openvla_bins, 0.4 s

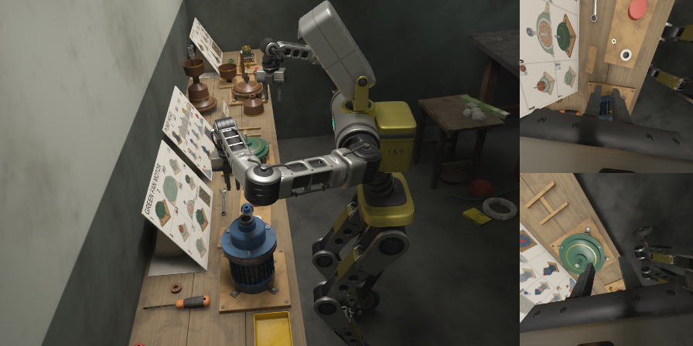R 54 -308 1802, 8 82 57, 96 9 -26, 44. L -84 41 1411, 8 82 56, 100 -5 -7, 19. Base. Camera 1064, -8 -82 -57

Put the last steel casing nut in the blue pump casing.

128 128 128 128 128 128 101 138 153 208 136 211 185 43 128 128 128
